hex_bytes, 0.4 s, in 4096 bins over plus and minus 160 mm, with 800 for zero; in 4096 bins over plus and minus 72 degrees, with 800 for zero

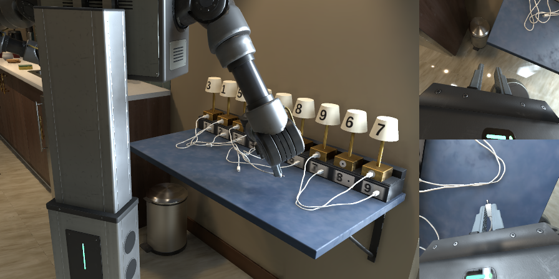R 248 515 1165, 36 92 -13, -34 0 -94, 12. L -460 404 1502, 37 82 44, 77 0 -64, 25. Base. Camera 604, 1 33 94, 100 -3 0

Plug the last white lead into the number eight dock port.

86A8408188128167E5FFF800800800800800800C62800800800
